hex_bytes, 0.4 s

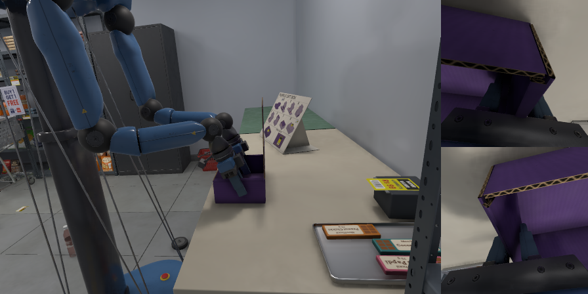R 36 375 757, 37 93 -6, 17 0 99, 22. L 74 400 998, 36 93 -2, 16 -4 99, 42. Base. Camera 1222, -3 28 96, 100 9 0

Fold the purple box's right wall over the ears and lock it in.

8337CC8747EC7F97FBDFA8008008008008008008DF800802803
